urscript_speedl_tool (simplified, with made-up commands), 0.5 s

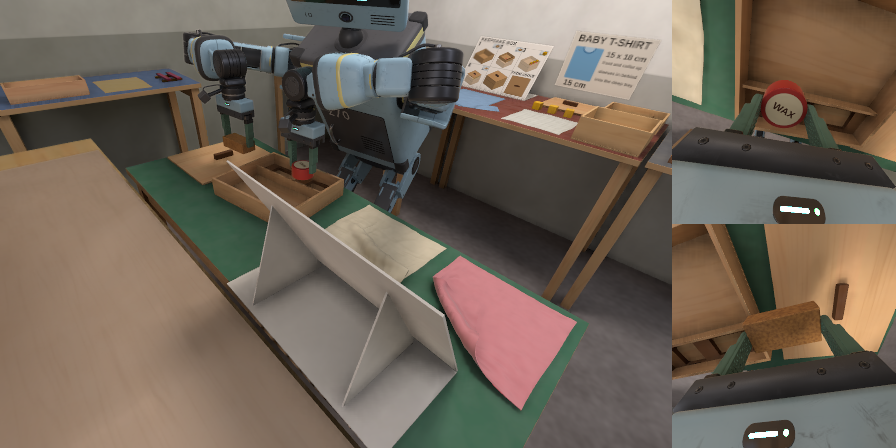R -278 396 978, -1 100 0, -79 0 62, 92. L -71 403 829, 0 100 -1, -81 0 59, 58. Base. Camera 1286, 3 58 81, 100 -5 0

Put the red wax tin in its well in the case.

right: speedl(in_tool([-0.030, -0.009, 0.000, 0.01, 0.00, -0.03]), a=5)
right: rq_move(51)
left: speedl(in_tool([-0.077, -0.024, 0.016, 0.00, 0.00, 0.00]), a=5)
left: rq_move(131)
set_base([0.000, 0.000, 0.000])
